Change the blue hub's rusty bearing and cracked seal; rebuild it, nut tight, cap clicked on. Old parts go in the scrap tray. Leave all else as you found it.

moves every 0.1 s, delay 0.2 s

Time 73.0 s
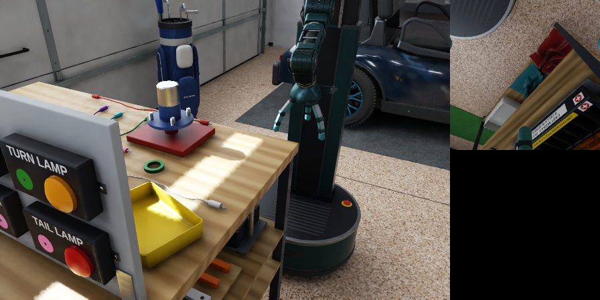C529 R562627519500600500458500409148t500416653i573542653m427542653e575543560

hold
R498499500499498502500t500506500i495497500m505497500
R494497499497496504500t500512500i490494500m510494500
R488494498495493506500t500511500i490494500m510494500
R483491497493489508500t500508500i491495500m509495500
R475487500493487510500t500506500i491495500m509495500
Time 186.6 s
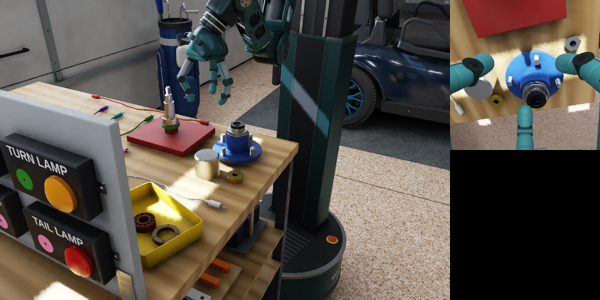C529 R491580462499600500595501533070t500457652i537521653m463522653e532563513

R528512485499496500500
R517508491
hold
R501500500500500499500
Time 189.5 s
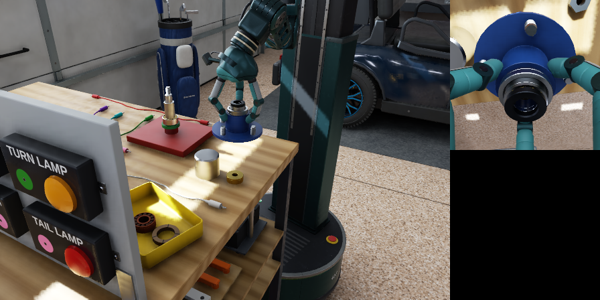C529 R507587454500600500592500538050t500467651i529517652m471517652e541552520

hold
hold
R499483502
R496471504500501500500
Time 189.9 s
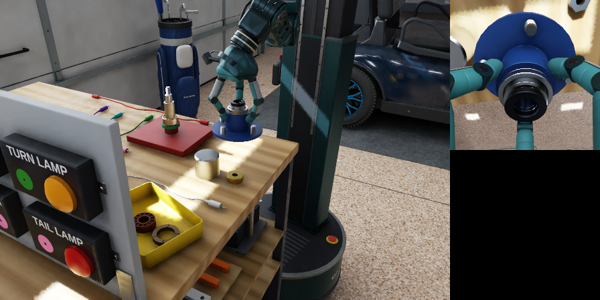C529 R507587454500600500592500538050t500467651i529517652m471517652e542551521

R487460507500504500500
R479456512500507500500
R470457517500510500500
R464462521500512500500
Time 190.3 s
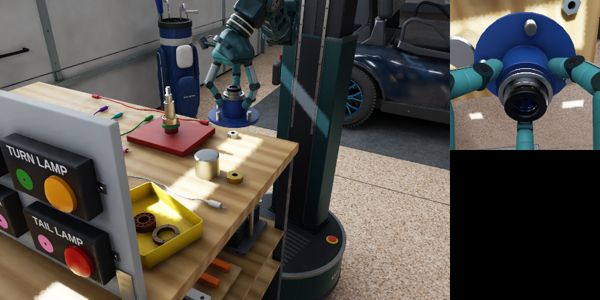C529 R503577456500600500594500535050t500467651i529517652m471517652e540550518

R460468523500513500500
R458473524500514501500
R456478524500515501500
R456482525500515501500
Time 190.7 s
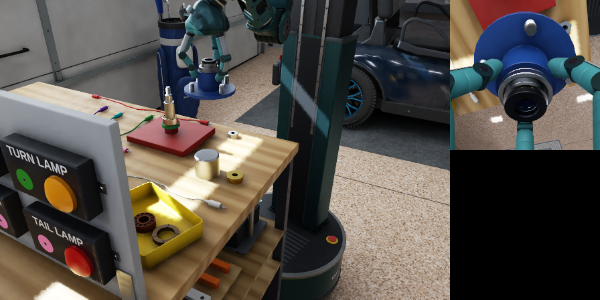C529 R488563464501600500598499518050t500467651i529517652m471517652e532547512

R457487524500514501500
R461493523500513500500
R471499517500510500500
R482503511500506501500
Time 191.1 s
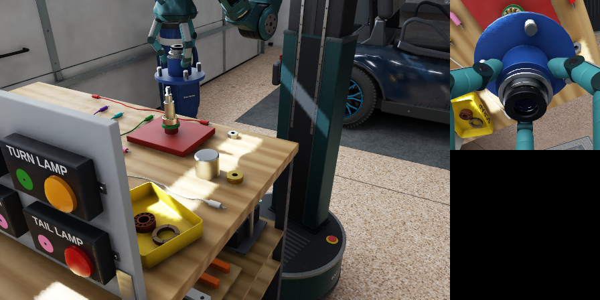C529 R469559474500600500600500497050t500467651i529517652m471517652e522544511

R493501505
R500497501500501501500
hold
hold
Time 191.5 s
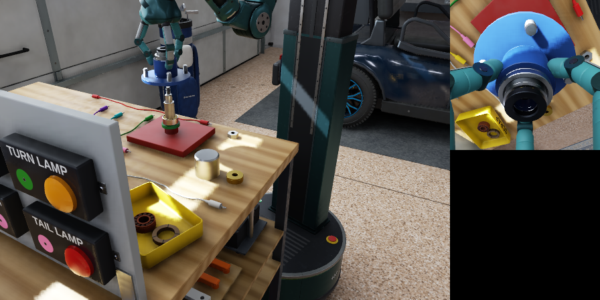C529 R461561479500600500599500489050t500467651i529517652m471517652e518543512

hold
hold
R502494502
hold
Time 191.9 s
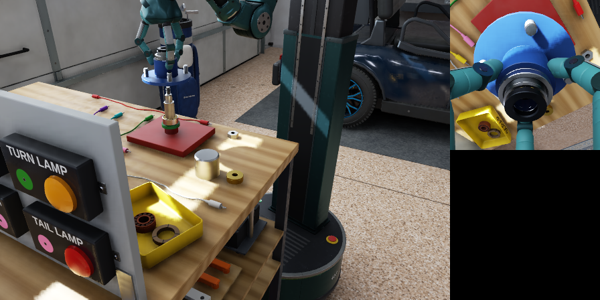C529 R462561478500600500599500488050t500467651i529517652m471517652e518543512

R502494502
hold
R501494501
hold
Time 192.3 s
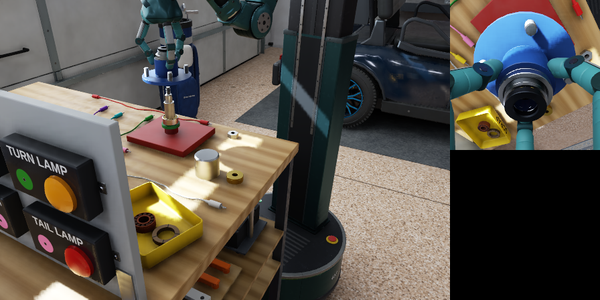C529 R462561478500600500599500488050t500467651i529517652m471517652e518543512

R501498500
R501506500
R501514500
R501517500
R501517501
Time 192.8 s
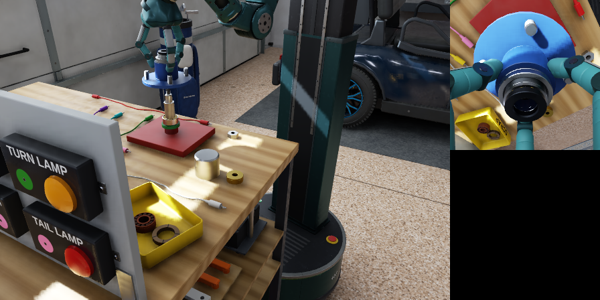C529 R462564478500600500599500488050t500467651i529517652m471517652e519544513

R501516501
R501516501
R501517501
R501517501
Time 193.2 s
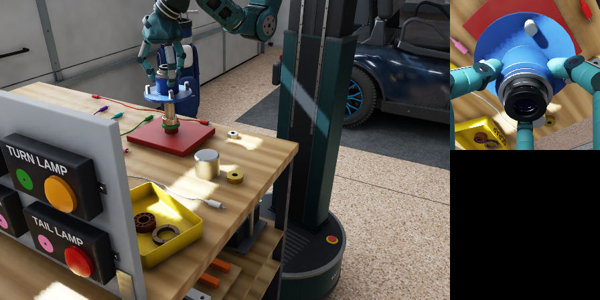C529 R462574478500600500599500488050t500467651i529517652m471517652e522546516

R501517501
R501514501
R501510501
R501507501
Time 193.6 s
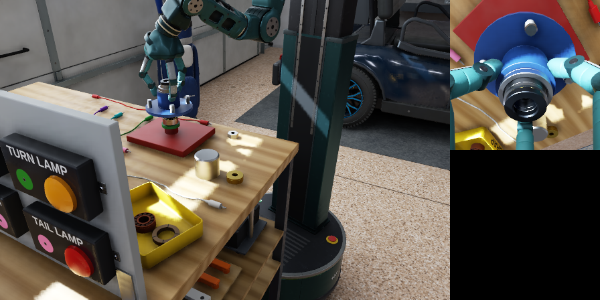C529 R462583478500600500599500488050t500467651i529517652m471517652e525547518

R501505501
R501505501
R501505501
R501502501
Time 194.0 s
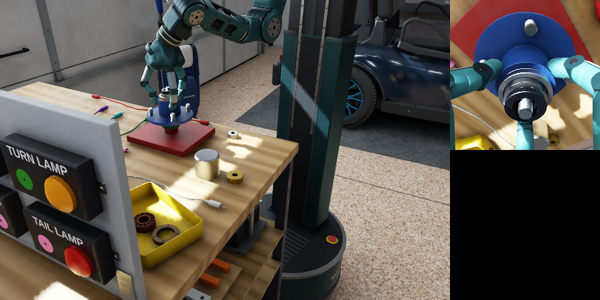C529 R462589478500600500599500488050t500467651i529517652m471517652e526548520

R501498501
hold
hold
R501499500t500517494i477487490m523487490
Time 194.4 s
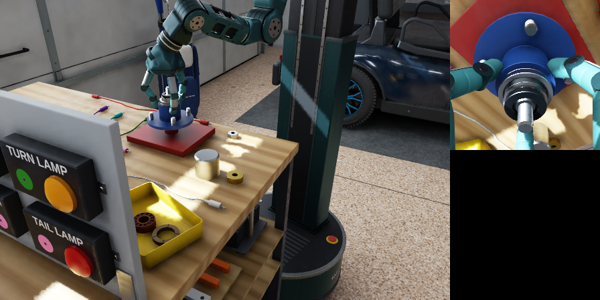C529 R462591478500600500599500488050t500467651i529517652m471517652e527548520

Rt500501500i499500500m501500500
R501498501t500499500i501500500m499500500
Rt500499500i501501500m499501500
Rt500499500i501501500m499500500
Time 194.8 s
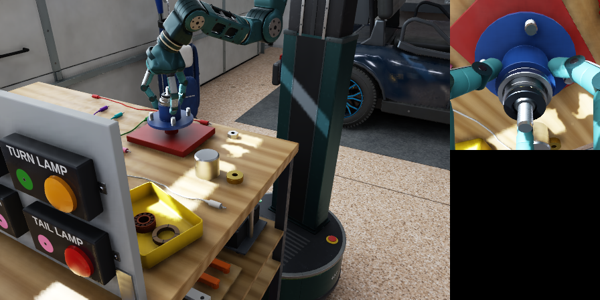C529 R462591478500600500599500488054t500465652i530518652m469518653e527548520

Rt500498500i501501500m499501500
Rt500492500i506504500m494503500
hold
R501501500t500496500
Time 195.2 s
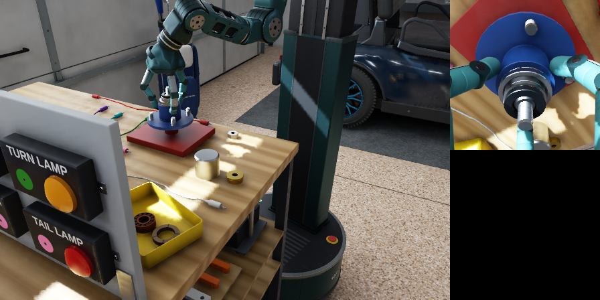C529 R462591478499600500599500488058t500463652i532519653m467519653e527548520

hold
hold
Rt500499501
hold
R500500500
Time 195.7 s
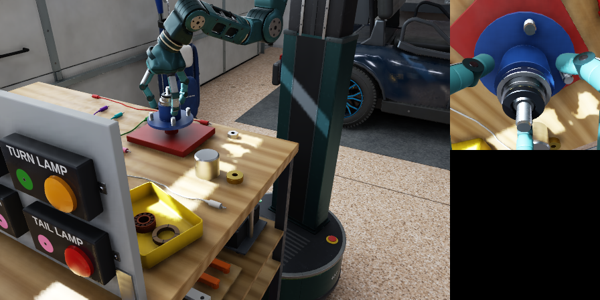C529 R462591478500600500599500488070t500457652i538522652m463522653e527548520

R500494500
R500483500
R500471500
R500462500
R502461500500499500500
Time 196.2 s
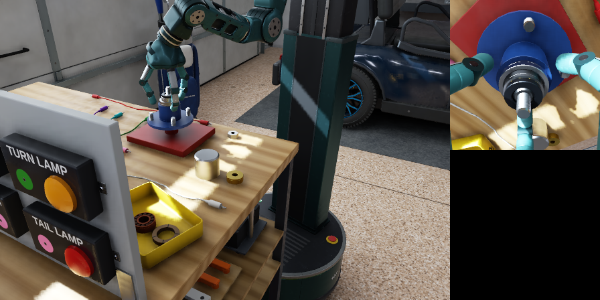C529 R462586478500600500599500488071t500456653i538522652m462522653e527548520

R506468500500496499500
R514478500501492499500t500506500i495497500m505497500
R524490501501487500500t500512500i490494500m510494500
R532500502500484500500t500513500i490494500m511494500
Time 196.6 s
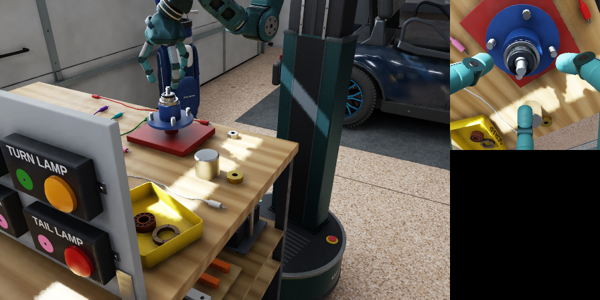C529 R464572478500600499600500492070t500457653i538522652m463522653e524547517

R535507502500482500500t500502499i498499499m502499499
R535513502500482499500t500514495i483490493m517490493
R535517502500482499500t500504500i498499500m502499500
R535521501500481499500i499499502m501499502
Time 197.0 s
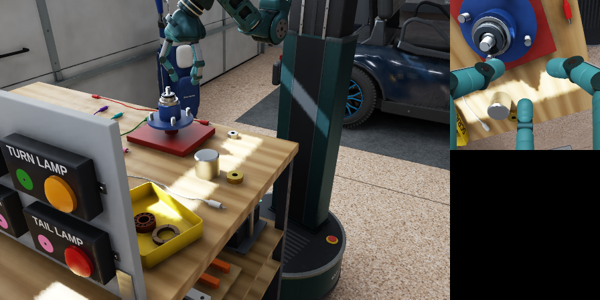C529 R477572479499600500599501516049t500468652i529517652m472516652e531550522

R535525501500481500500t500508498i490494497m510494497
R535529501500482500500t500499500i501500501m499501501
R534535502500483500500
R530540502499484499500t500494502
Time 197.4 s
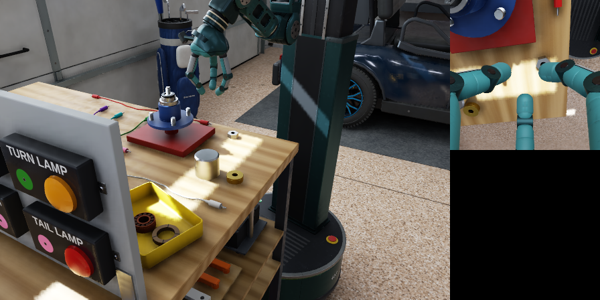C529 R492582479499600500591500542026t500478651i518511650m482510650e543552533

R524542502499487499500
R516538501499492500500
R508530500500496500500
R503518500
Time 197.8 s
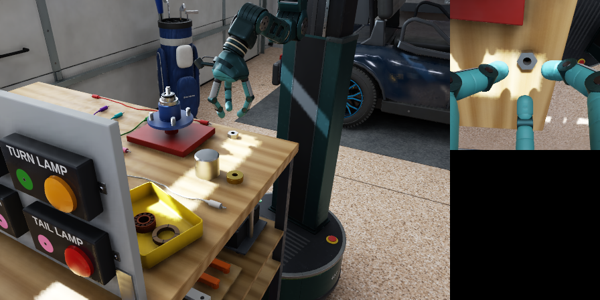C529 R504599480500600500580500560039t500472652i524514652m476514652e551552545

R501508500
hold
hold
hold
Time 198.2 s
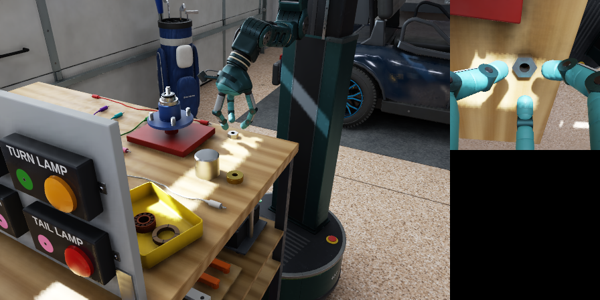C529 R505605480500600500578500562040t500472652i524514652m476514653e552552548

hold
hold
R498499499
hold
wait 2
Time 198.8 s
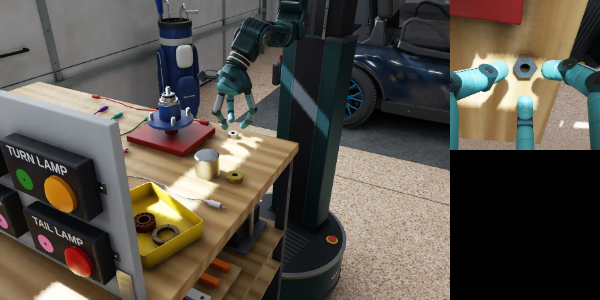C529 R505605480500600500578500562040t500472652i524514652m476514653e552552548

R500509500
R500518501
R500519501
R500514500t500503500i498499500m503499500
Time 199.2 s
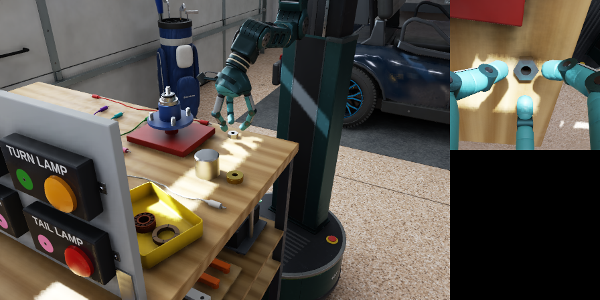C529 R505608480500600500578500562040t500472652i524514652m476514653e552552547

R500508500t500508500i493496500m507496500
R500503500t500504500i497498500m503499500
R500501500t500506498i492495497m508495497
Rt500502500i498499500m502499500
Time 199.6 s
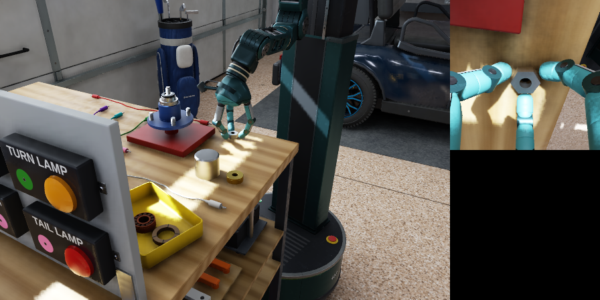C529 R505613480500600500578500562030t500477653i521512653m479512653e552552548

Rt500504501i497498501m503498501
Rt500503499i496497498m505497498
Rt500510495i486492492m514492492
R500499500t500517490i478487485m522487485
R500497500
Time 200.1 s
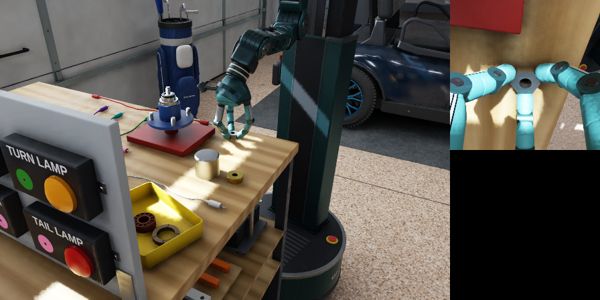C529 R505613480500600500578500562024t500480653i518510653m482510653e552552548

R500494500i479488487m521488487
R498489500
R492480500500502500500
R485472499500504500500
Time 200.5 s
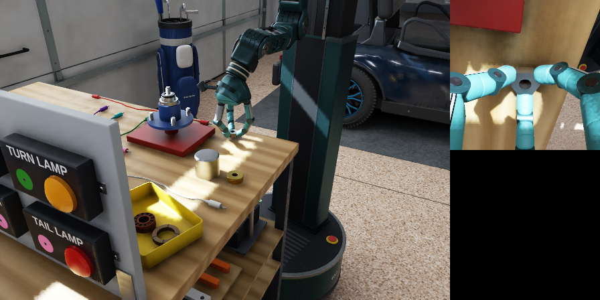C529 R505612480500600500578500562021t500481651i516509651m484509651e552552548

R477466498500505500500
R470463498500506500500
R467462499500507500500
R466462498500508500500
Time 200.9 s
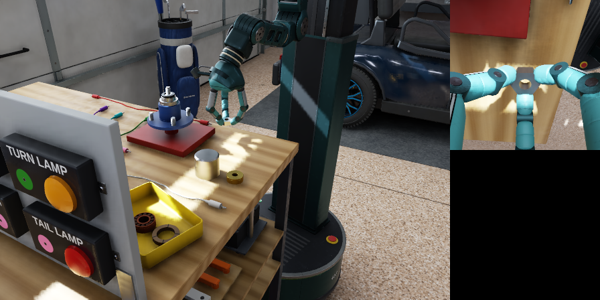C529 R500603480500600500581500559021t500481651i516509651m484509651e551553544

R465463498500508500500
R465464498501507500500
R464465498501508500500
R464466498500508500500
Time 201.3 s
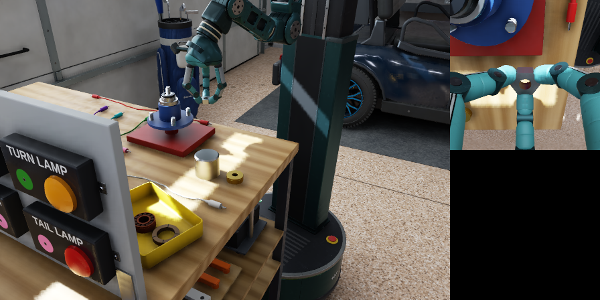C529 R484585479500600499587500549021t500481651i516509651m484509651e542552533

R465470499500508500500
R468476499501507500500
R476486499501505501500
R485495499500503501500
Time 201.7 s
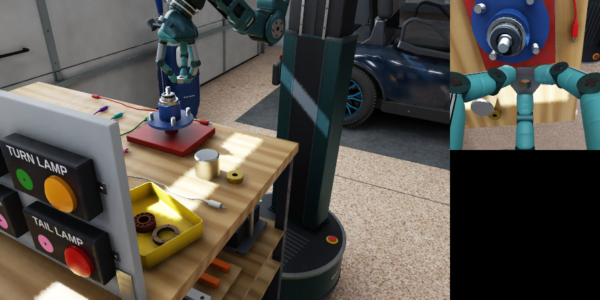C529 R469571478500600499592500539021t500481651i516509651m484509651e528549522

R493500500
R498500500
hold
hold
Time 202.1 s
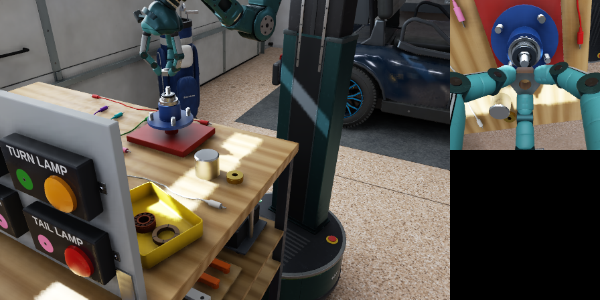C529 R462567478500600500594500534021t500481651i516509651m484509651e522546519

R500508499
R500516499
R500518500
R500515501
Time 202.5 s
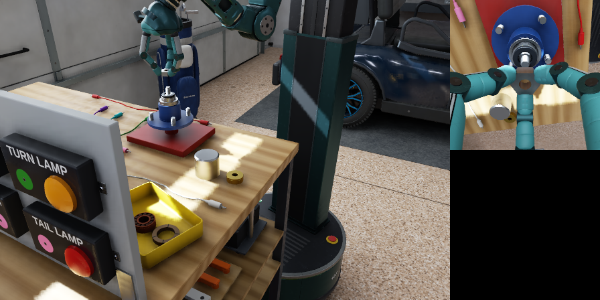C529 R462568478500600500594500534021t500481651i516509651m484509651e522547519

R500512501
R500510500
R500509499
R500508500
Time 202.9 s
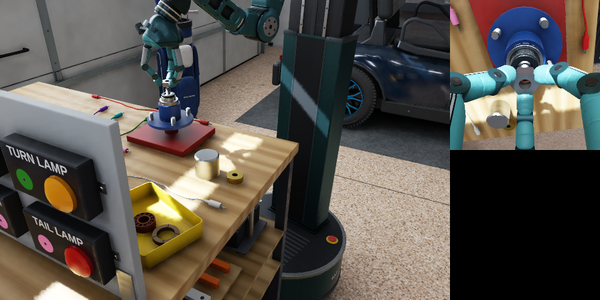C529 R462575478500600500594500534021t500481651i516509651m484509651e524548521

R500504500
hold
hold
hold
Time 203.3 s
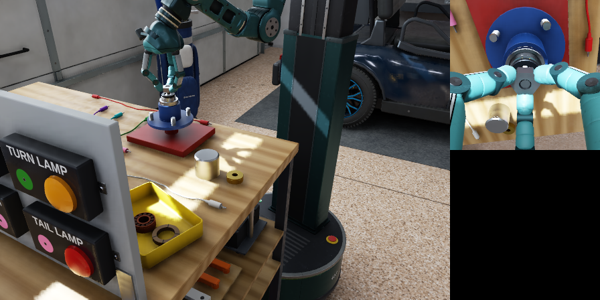C529 R462578478500600500594500534021t500481651i516509651m484509651e525548522

R499500500500504500500
R499499500500509500500
R499499501500513500500
R499500500500517500500
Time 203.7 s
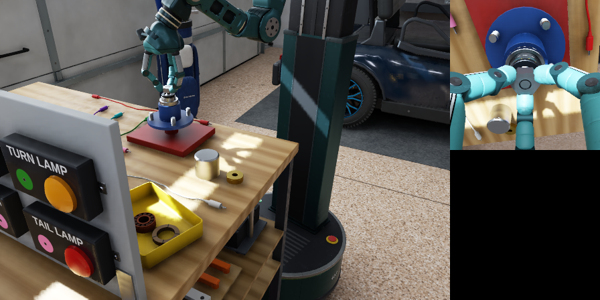C529 R462578478500600500595500532021t500481651i516509651m484509651e526548522

R499500501500521500500
R499499501500523500500
R499499501500521500500
R499500500500518500500
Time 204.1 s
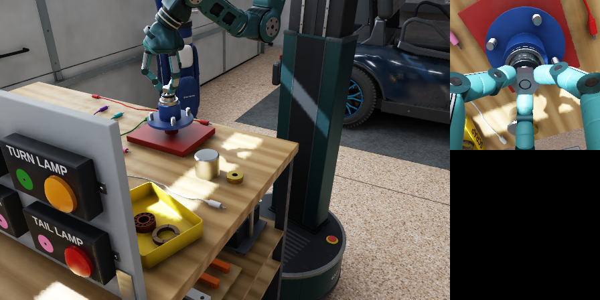C529 R462578478500600499600500504021t500481651i516509651m484509651e525548520

R499499500500513500500
R499499501500508500500t500512495i484491492m516491491
R499499501501504500500t500504498i494497497m506497497
Rt500499500i501500500m499500500
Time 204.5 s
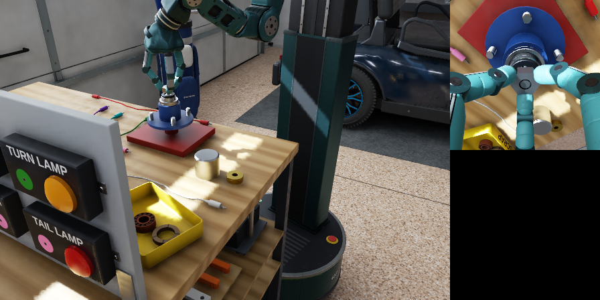C529 R462578478500600499598500481021t500481651i516510651m484509651e524547517

Rt500499500
R500499501t500498500i501501500m499501500
Rt500498500i501501500m499501500
R500500500t500494500i505503500m495503500
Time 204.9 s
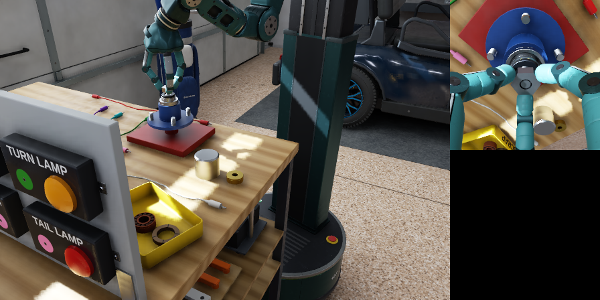C529 R462578478500600500598500479025t500480651i518511652m482511652e523546516

Rt500490501i509505501m490506500
Rt500491501
R501500499t500494500i506503500m495503500
R503500494t500497500i503502500
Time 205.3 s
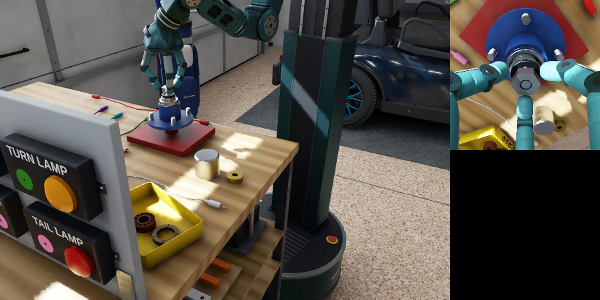C529 R462578478500600500598500479041t500471652i524514652m474515652e523546516

R505500488
R508500496
R512500511
R518500517
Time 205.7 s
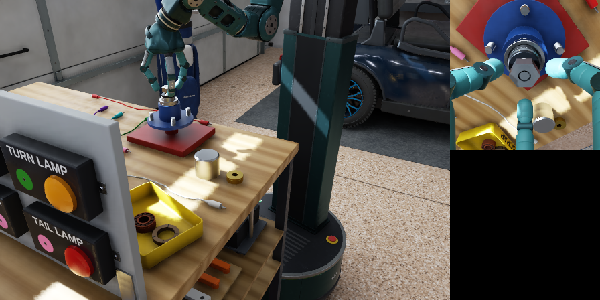C529 R463578475500600500598500479049t500467652i528516652m471517652e523546515

R522500513
R524500501
R521501486t500505499
R509501476t500506499
